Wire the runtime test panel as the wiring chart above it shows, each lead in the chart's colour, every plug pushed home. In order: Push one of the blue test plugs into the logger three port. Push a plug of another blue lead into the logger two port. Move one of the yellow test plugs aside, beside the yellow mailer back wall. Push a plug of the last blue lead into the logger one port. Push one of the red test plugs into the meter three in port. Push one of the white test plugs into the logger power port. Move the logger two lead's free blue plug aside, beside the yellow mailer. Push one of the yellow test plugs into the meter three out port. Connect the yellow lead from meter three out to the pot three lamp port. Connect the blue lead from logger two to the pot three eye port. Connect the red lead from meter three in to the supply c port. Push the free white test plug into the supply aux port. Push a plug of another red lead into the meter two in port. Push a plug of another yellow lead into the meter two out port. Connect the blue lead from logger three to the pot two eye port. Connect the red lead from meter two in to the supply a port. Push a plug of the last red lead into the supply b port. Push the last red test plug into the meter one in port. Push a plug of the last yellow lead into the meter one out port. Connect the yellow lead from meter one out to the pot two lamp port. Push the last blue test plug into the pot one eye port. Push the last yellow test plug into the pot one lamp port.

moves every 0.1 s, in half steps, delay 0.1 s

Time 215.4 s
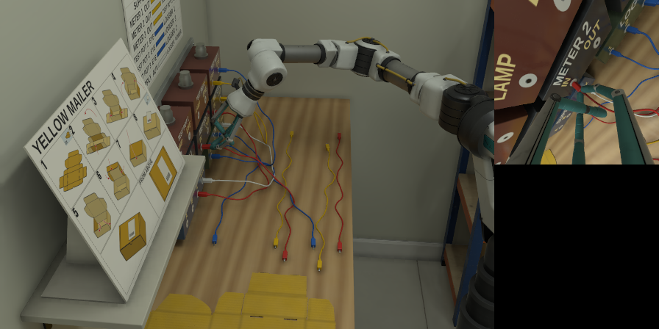C532 R463715629440579509579561489045t500553654i507515699m493515699e581671669

R487496501i484487494m515487494
R505508498
R520516497
R521516495m515487494
R514508497
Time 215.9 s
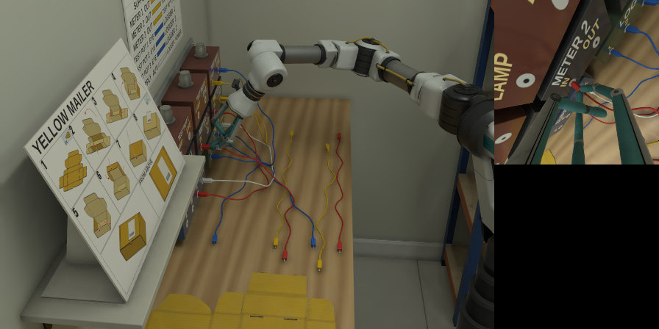C532 R465718629439579509578562489035t500553654i506507699m493507699e583671670

hold
hold
hold
Ri503502500m500501500
Ri505504500
Ri506505500
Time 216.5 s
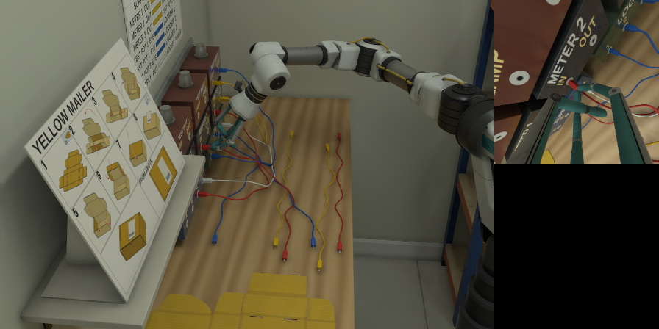C532 R465718629438578509578562489036t500553654i507507699m492506699e584671670

Ri504504500m501500500
Ri499500500m502499500
Ri497497500
Ri496497500m503498499
hold
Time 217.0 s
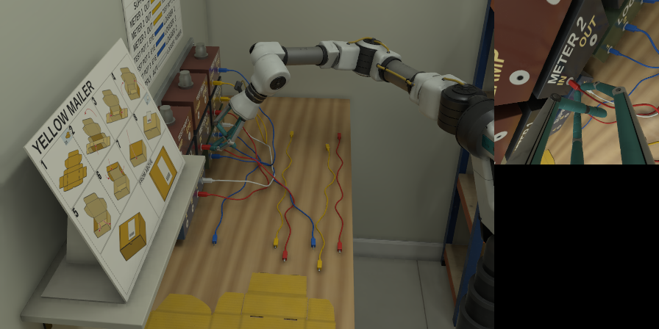C532 R465718628438578509578562489037t500553654i509508699m493506699e584671670

Ri497498500m503498498
Ri496497499
Ri495497499
Ri494496498
Ri493497498m501500500
Ri494497497m501501500
R510490497
R523480496
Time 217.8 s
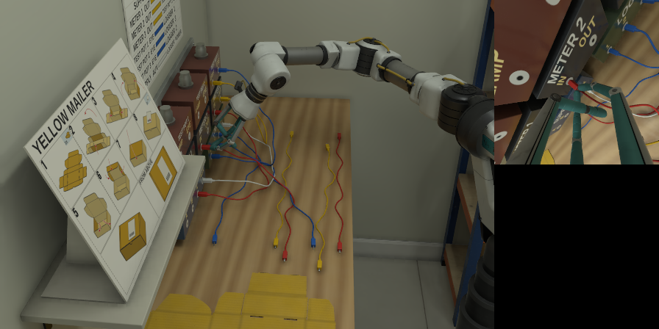C532 R465718629438578509578562489034t500553654i505505698m493506699e584671670

R552472493
R587472487i505503502m499500500
R614476482i505502503m499500501
R608484482i505501502m498499501
R572490487499498497500
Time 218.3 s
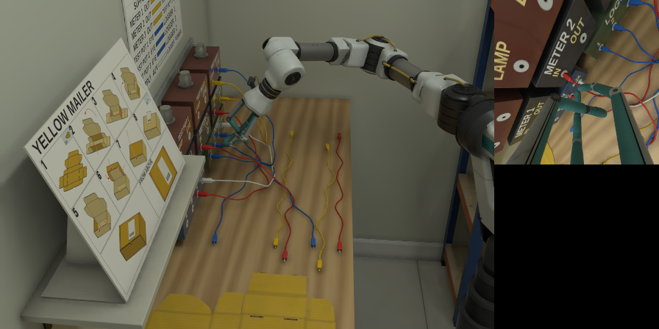C532 R479713627438578509577563489036t500553654i508507699m492506699e595670675

hold
hold
hold
hold
R543498489502484501500
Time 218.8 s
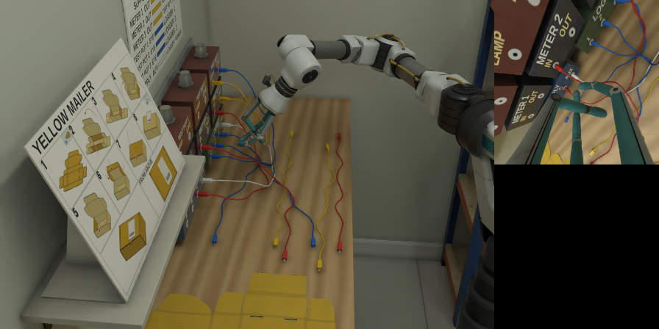C532 R485713626439579508578562489037t500553654i509506699m491505700e597670676

R580500477502470501500
R595504471501458503500
R580508467499454502500
R556516462498452499500
R542522458499450497500
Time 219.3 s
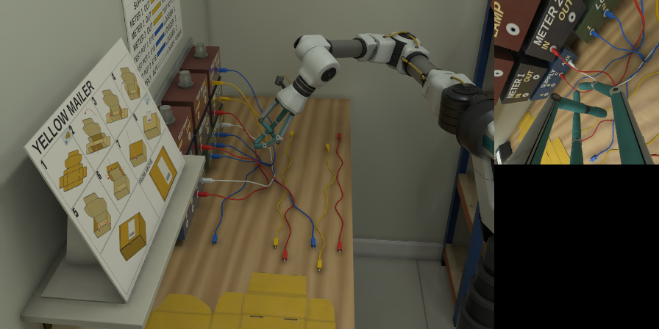C532 R499714620438578494578562508037t500553654i509506699m491505700e614670680

R533522455500452500500
R527526453500452500500
R522528450500452500500
R519530452498452499500e503508499
R517530451498452499500
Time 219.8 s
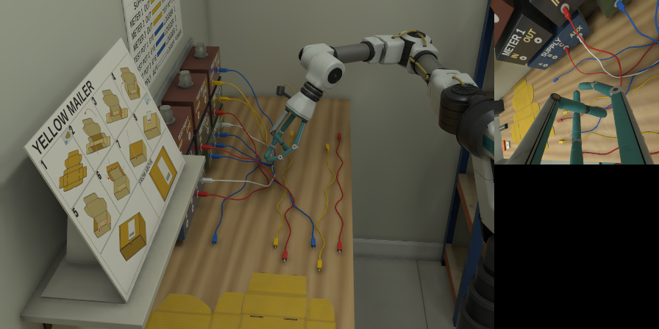C532 R506720609444579474570562535037t500553654i509506699m491505700e618670680

R515530450498452499500
R514530448500452500500
R514530448500452500500
R514532448500452500500
R514532448500452500500
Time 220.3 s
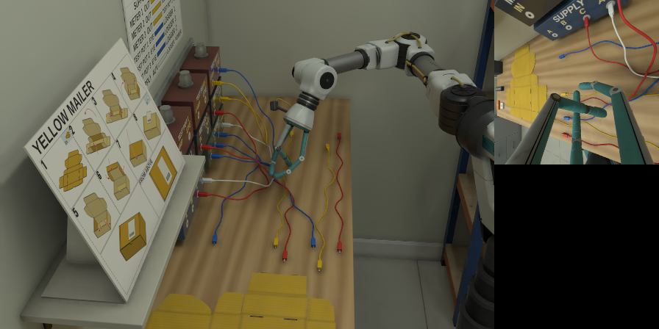C532 R509727598457579456555561557037t500553654i509506699m491505700e613671679

R514530448499452502500
R514530448499452502500
R515530446500452500500
R515532446500452500500
R513530445500454500500
